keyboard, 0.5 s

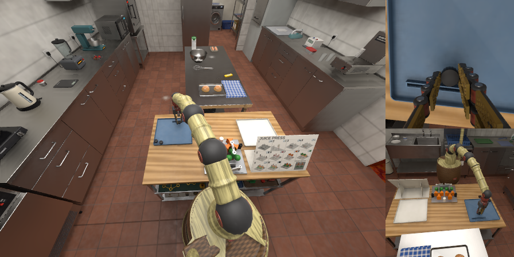R -126 914 817, 0 100 1, -98 0 -22, 30. Base. Camera 1792, 0 78 62, 100 0 0

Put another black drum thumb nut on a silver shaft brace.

> r69 s1 x30
